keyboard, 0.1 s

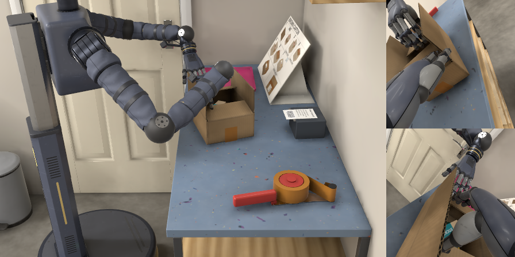R 25 751 1599, -7 96 26, -24 -27 93, 96, tips 15 -11 124, 21 106 124, 4 106 125, -12 107 122, -28 104 102. L -38 793 1795, 1 100 -3, -26 4 96, 32, tips 55 -104 74, 26 -144 97, 4 -158 96, -17 -145 98, -40 -124 85. Base. Camera 889, -2 49 87, 100 4 0

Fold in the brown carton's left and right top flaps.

R> f5 w2 k3 l1 x12 L> x1
